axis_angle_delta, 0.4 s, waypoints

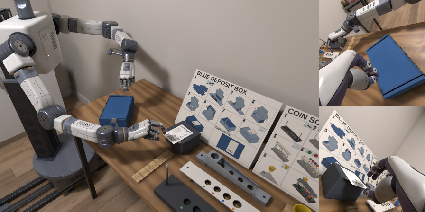R 741 -463 888, 79 13 -59, 58 12 80, 30, tips 15 24 124, 24 69 126, 6 69 126, -10 40 66, -21 39 60. L 548 -144 920, 0 0 -100, 4 100 0, 0, tips 15 -42 124, 24 -51 126, 7 -52 125, -10 -41 61, -21 -40 55. Base. Camera 769 -1182 1553, -3 81 -58, 100 4 0

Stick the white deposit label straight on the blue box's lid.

right position: 1.3 -1.4 -3.0; rotation: 0.23 -0.54 -0.81 7.5; gripper: 3.0; thumb: 0.0 0.0 0.1; index: 0.0 0.0 0.0; middle: 0.0 0.0 0.0; ring: 0.0 0.0 0.0; little: 0.0 0.0 0.0
left position: 0.0 0.0 0.0; gripper: 0.0; thumb: 0.0 -0.3 -0.2; index: -0.1 0.3 -0.1; middle: 0.0 0.2 -0.1; ring: 0.0 0.0 0.0; little: 0.0 0.0 0.0
base: 0.0 0.0 0.0
